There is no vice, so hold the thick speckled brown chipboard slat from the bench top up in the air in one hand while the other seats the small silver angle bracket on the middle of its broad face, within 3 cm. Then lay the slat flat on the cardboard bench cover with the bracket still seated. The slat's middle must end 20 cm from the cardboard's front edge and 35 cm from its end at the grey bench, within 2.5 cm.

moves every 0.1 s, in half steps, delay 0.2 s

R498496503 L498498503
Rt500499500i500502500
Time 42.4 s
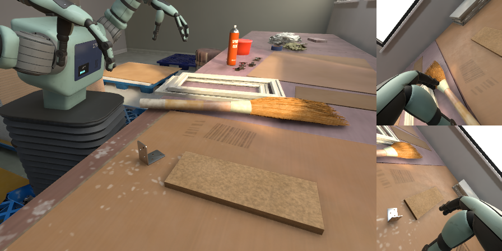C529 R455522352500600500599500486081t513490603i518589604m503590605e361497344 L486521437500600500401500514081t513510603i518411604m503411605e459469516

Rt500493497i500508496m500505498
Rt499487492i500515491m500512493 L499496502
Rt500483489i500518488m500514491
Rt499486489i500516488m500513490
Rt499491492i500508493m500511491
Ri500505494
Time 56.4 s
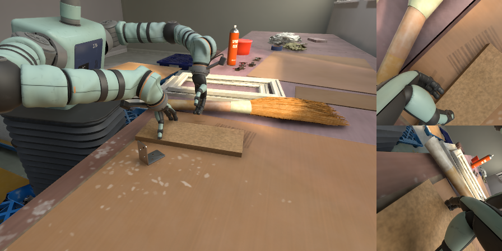C529 R485588404517598490527505596081t510473594i518598599m503598602e423528336 L509573416476547415487412455033t512484605i518438605m504438605e483524508

R498512496532498496500
R496506495539496493500
R499504494543496491500
R499504494546498490500
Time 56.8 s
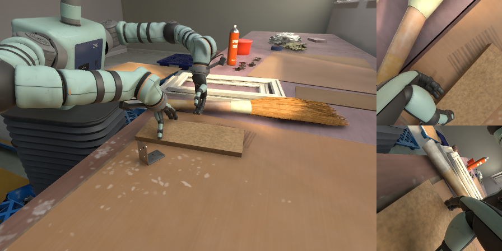C529 R485586404518598497527498596081t510473594i518598599m503598602e420528335 L509573416476547415487412455033t512484605i518438605m504438605e483524508

R498506496544498489500 L498502489
R500508497541496490500 L494506477500498500500
R500512500536496494500 L494512464
R502514501531496495500 L492516455500498500500
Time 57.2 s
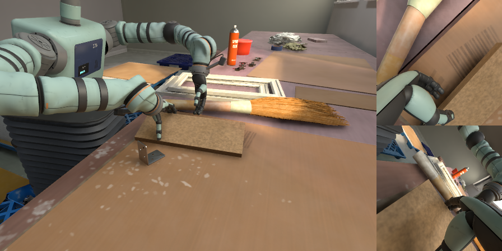C529 R484582403524595517526476594081t510473594i518598599m503598602e412530332 L509573415476547415487412455033t512484605i518438605m504438605e483524507

R502518504525496496500 L490516454500498500500
L491514460t500496500i500502500m500503500
L493514468t500490500i500507500m500509500
L496512478t500487500i500511500m500512500
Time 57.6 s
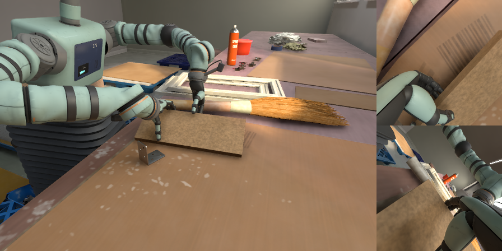C529 R484580402527592529525465590081t510474594i518599598m503598602e408532331 L507576406477547415488412455033t512484605i518438605m504438605e481526499

L498506489t500492500i500511500m500508500
Lt500495500i500504500m500506500
Lt500499499m500502499
Lt502487495i500507497m500505497
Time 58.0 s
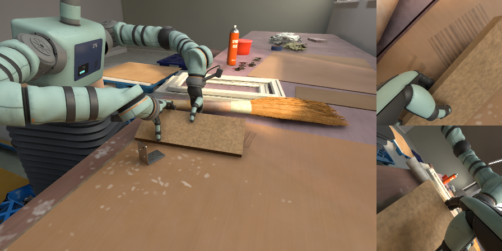C529 R484580402527592529525464590081t510474594i518599598m503598602e408532331 L506578401477547415488412455014t512473605i518447605m504447606e479528494

Lt503476490i499515494m500509496
Lt504472487i499517493m500511495
Lt504471486i499519492m501512495
hold
L503500500
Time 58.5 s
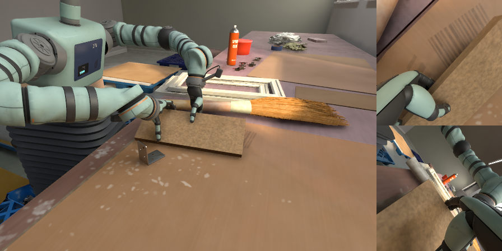C529 R484580402527592529525464590081t510474594i518599598m503598602e408532331 L505578401477547415487412455010t513471604i518448605m503448605e479528494

L504500501t503473487i497517493m500511495
Lt502475488i496516493m499510495
Lt502476489i496515494m500509496
L504500501t502477490i498514494m500509496
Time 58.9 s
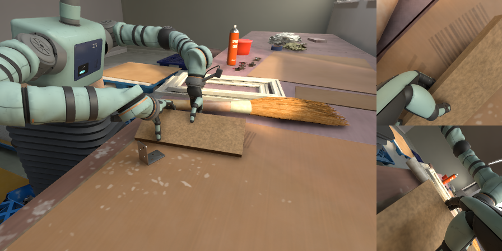C529 R484580402527592529525464590081t510474594i518599598m503598602e408533331 L505578401477547415488412455010t513471604i520449605m504448605e479528494

Lt503478491
R501518508t501518508i500487505m500489502 Lt503479491i500514495
R502510504t501510505i500496502m500497499 Li499513495
R502498501t501501500i500504497m500505494
R500482500t501498498i500506495m501506494e488526499
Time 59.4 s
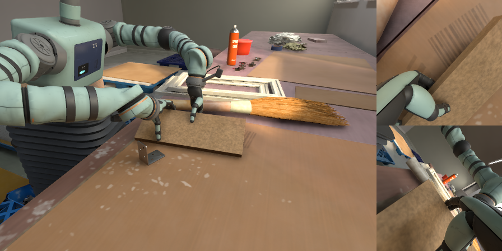C529 R484580402527592529525464590081t510474594i518599598m503598602e408532331 L506579401477547415488412455010t512472604i518449605m503448605e479528493

R498456499t502496497i500506495m501507493e487510498
R493428495507500497500t503497497m500505496e485482497 Lt503477490
R488412486502504501500t502506504i500493505m500493505e481460496 L494492505t503476490i500514494
R485406472495510507500t501512507i500488508m500489508 L495486507497498500500
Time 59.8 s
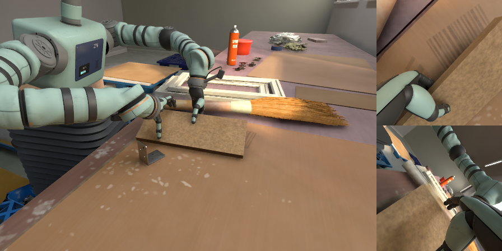C529 R485576400527590533524460589081t511473593i518605594m504605595e406533331 L507579401477547415488412455010t512472604i517449605m503448605e479528494

R484416457491516513500i500488508m500488508 L498482506494498501500
R483428444487520518500t500507505i500488507m500488507 L499476504492498501500
R480452435486524520500i500490505m500488504 L501474506490498503500
R476480430485526519500t500503502i500489504m500488503 L500474507489498502500
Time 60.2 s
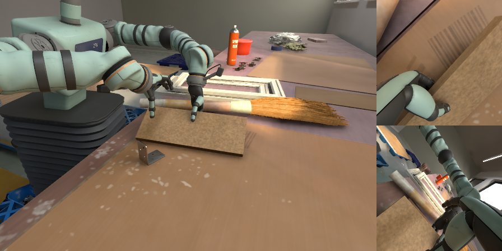C529 R482557394525593528532465588081t513481598i518597600m504597601e399519330 L506577401478545414488411456010t512471604i518448605m503448605e480527495

R476502427483526520500t500504502i500490502m500489501 L500478507486498502500
R476516430483524520500t500508503i500491501m500488500 L498484506486498502500
R481530440485522519500t500513503i500489500m500489500 L501490506486498502500
R485542455486522517500i500488500m500488500 L501492506486498502500
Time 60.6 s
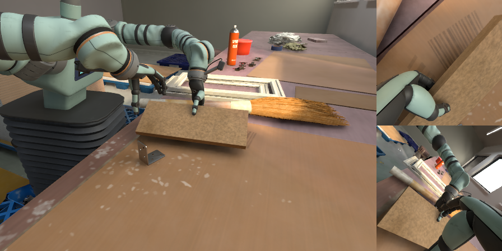C529 R477552378515598514553480583081t513486602i518584605m504583605e390506333 L507572402478538410490407463010t512471604i518448605m503448605e481527499

R491544471487520515500t500508501i500488500m500488500 L501494506485496504500
R493538485490514510500t500509500i500489500m500495500 L500494507485496504500
R495524497494508505500t500511500i500495500m500495500 L500494507483498503500
Rt500511500i500496500m500497500 L500492507483498503500
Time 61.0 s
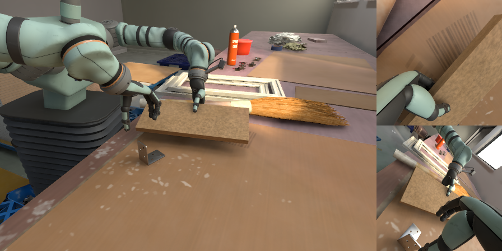C529 R474560366503600502567496574058t513498605i518570605m504568606e388503334 L508570402480528406493404473010t512471604i518448605m503448605e482530504

R496498502t500511500 L498494506485496504500
Rt500501500i500497500 L498494506485496504500
R497498500t500508499i500493499m500496499 L501494506484498501500
Rt500503500i500501500m500499500 L501494506484498501500
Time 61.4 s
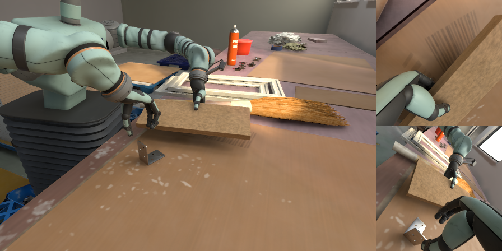C529 R474564366500600500570500571040t513510605i518563605m504563605e388504334 L508570403482517403496401483010t512471604i518448605m503448605e483535509

Rt500506499i500498499m500498499 L501494506485498504500
Rt500501500i500503500m500502500 L498494506485496504500
L498494506486496502500
L499494504487498501500
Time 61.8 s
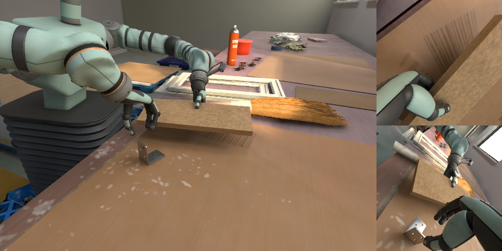C529 R474564365500600500570500572033t513516604i518561605m504561605e388504334 L509569403483506402499400494010t513471604i518448605m503448605e483539512

L499494504489498502500
L498494503492498501500
L498496503494500501500
L498496503
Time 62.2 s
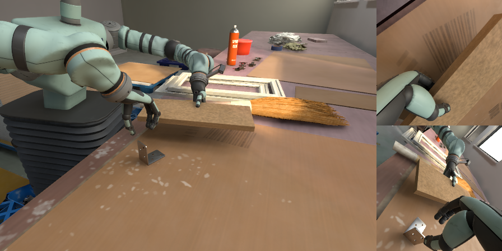C529 R474564365501600500570500572034t513516604i518562605m504563605e388504334 L509568404485497401500400503010t513471604i518448605m503448605e482544515

hold
hold
hold
hold
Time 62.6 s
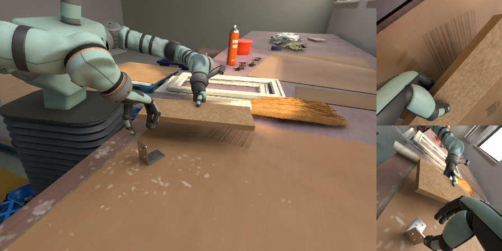C529 R474564365501600500570500572034t513516604i518562605m504563605e388504334 L510568404485495401501400505010t513471604i518448605m503448605e482545515

R496496502 L495492504
L492492504
hold
R496496502
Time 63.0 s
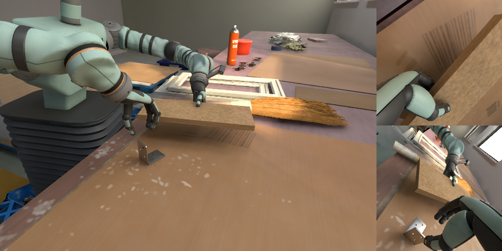C529 R474564365501600500570500572034t513516604i518562605m504563605e388504334 L509568404485495401501400505010t513471604i518448605m503448605e482545515

hold
hold
R496506502t500505500i500496500m500496500
R496518502
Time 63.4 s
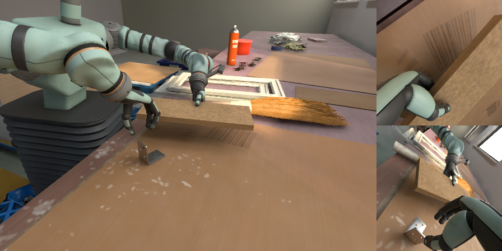C529 R473564365501600500570500572034t513516604i518562605m504563605e388504334 L509568404485495401501400505010t513471604i518448605m503448605e482544516

R495530504t500505500m500496500
R495536504t500502500i500499500m499500500
R496536502499502502500t500508498i500495499m500498499
R496532502t500503500i500496500m500496500
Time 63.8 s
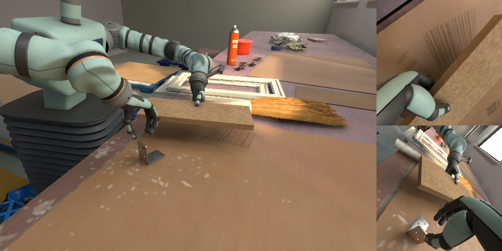C529 R473568366501600500570500572026t513520604i518558605m504559605e389505333 L509568404485495401501400505010t513471604i518448605m503448605e482544516

R496526502t500503500 Lt501477490i499515494m501510496
R496520502t500501501i500498501m500497501
R497510500t500502500i500497500m500496500
R499500502t500503500i500496500m500495500
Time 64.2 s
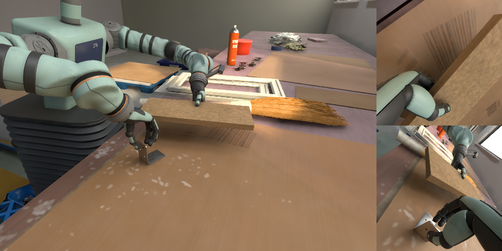C529 R473576366500600500570500571018t513525604i518555605m504556605e390509332 L509568404485495401501400505010t512471604i517448605m503448605e482544516

Rt500504500i500495500m500495500
Rm500495500
Rt499503500i500496500m500495500
Rt499504500i500495500m500495500
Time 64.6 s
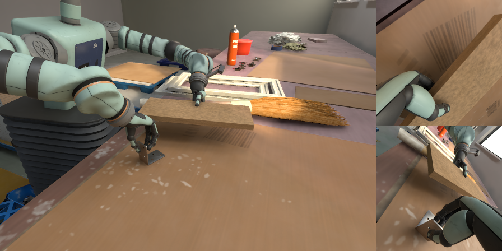C529 R473578366500600499570501571011t513527604i518551605m504551605e391510332 L509568404485495401501400505010t512471604i517448604m504448605e482544516

Ri500495500m500495500
Rt500504500i500495500m500495500
Ri500496500
Rt501507498i499495498m500498499
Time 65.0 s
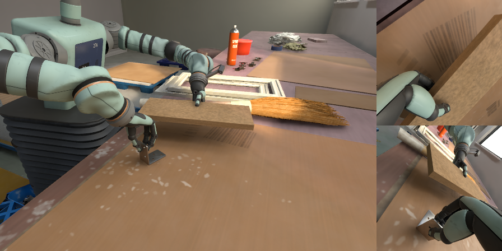C529 R473578366500600499570501571002t512531604i518546606m504545605e391510332 L509568404485495401501400505010t512471604i517448604m504448605e482544516

R496494502t502515494i499491495m500497497
R496484502t503521490i499488493m500495496
R496468502t502519491i499489494
R498446503501502498500t502518492i498487495m501493497
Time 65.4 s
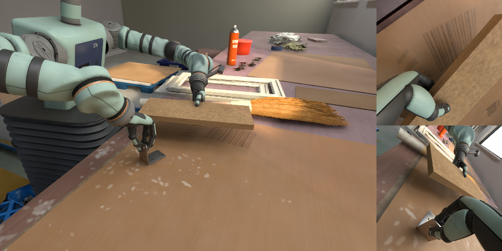C529 R473578366500600499570501571000t513533604i517543605m503544605e391510332 L509568404485495401501400505010t512471604i517448604m504448605e482545516

R499424504501504498500m501492496
R499408504498508499500i500486494
R501400506498512499500
R506398509501516498500
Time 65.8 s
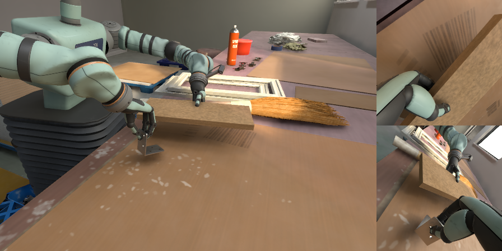C529 R473567366500600500572500570000t512534604i514544605m504544605e389505334 L509568404485495401501400505010t512471604i517448604m504448605e482544516

R512402514501522498500
R522420520501528498500
R530442526501532498500
R534462528501534498500 L498492496
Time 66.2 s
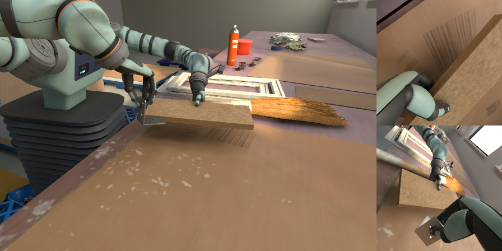C529 R475546368501600500580499560000t512534604i516544605m503543605e386499336 L509568404485495401501400505010t512471604i517448604m504448605e482545516

R535474530502534497500 L495488489
R536484532501534496500 L494484481
R535488534501536496500 L493480475
R538490534502536497500 L492478473
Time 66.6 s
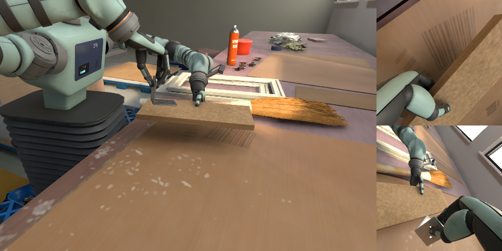C529 R483537373502600500592498539000t512534604i516544605m503543605e397511332 L509567403485495401501400505010t512471604i517448604m504448605e482544514

R538492534501534498500 L491478474
R536494532500534497500t501518492i501485493m501494497 L492482480
R536500532501532496500 L495486487
R531510529501530496500 L496490495
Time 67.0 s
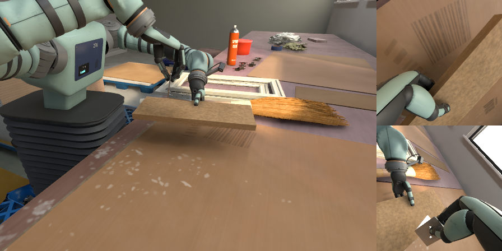C529 R492536379504600499599496513000t512534604i516544605m503543605e412517333 L508564397485495401501400505010t512471604i517448604m504448605e482542508

R524522524500526497500
R516526519501518498500
R509522511501510498500
R501512506
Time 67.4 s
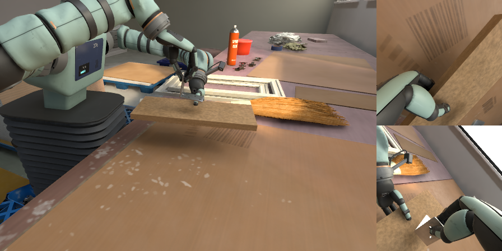C529 R500539385506600498599494491000t512534604i516544605m504544605e424519337 L507563395485495401501400505010t512471604i517448604m504448605e482541506

L496494502
hold
hold
R498496503500502500500
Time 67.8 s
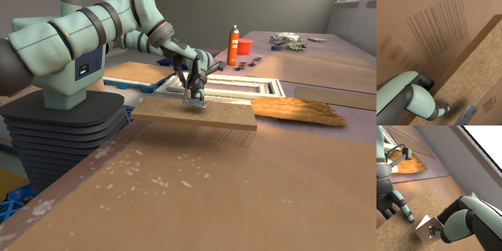C529 R501543386506600499599494486000t512534604i516544605m504544605e425520338 L507563394485495401501400505010t512471604i517448604m504448605e482541506

hold
R499502502501498496500 L498494503497502498500
R499508502501498491500t501517493 L499494502
R498514503502498490500 L500494503497504498500
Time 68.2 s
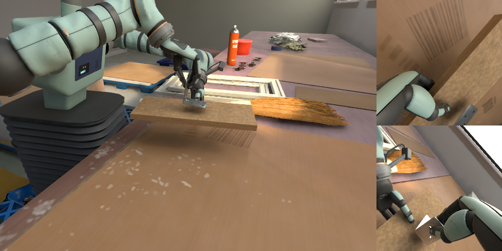C529 R501543386506600499599493486000t512534604i516544605m504544605e425520338 L507563394485495401501400505010t512471604i517448604m504448605e481541506

R499518504502498490500 L500492503497504498500
R499518504
R498512503
L496494502498500499500
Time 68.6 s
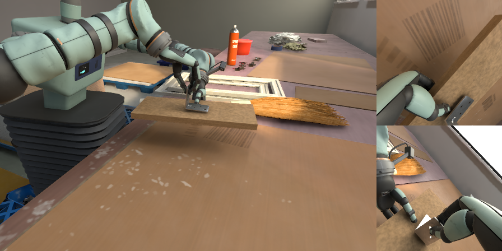C529 R502547386513599500598487487000t512534604i516543605m504544605e423523336 L508562394483494402499400507010t512471604i517448604m504448605e481542506

R496498502
hold
hold
Rt501514495i501489495m499495498
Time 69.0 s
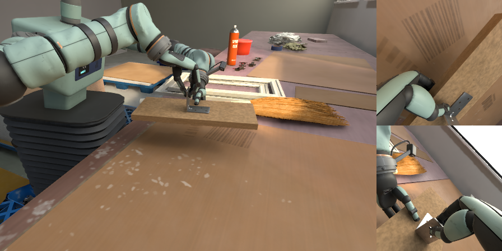C529 R502549387514599501598487487000t512534604i516543605m504544605e422524336 L508562394483493402499400507010t512471604i517448604m504448605e481542506

Rt500505498i501496498m500498499
Rt500499500i499501500m500501500
Rt500499500
R498496503t500499500i499502500m501502500
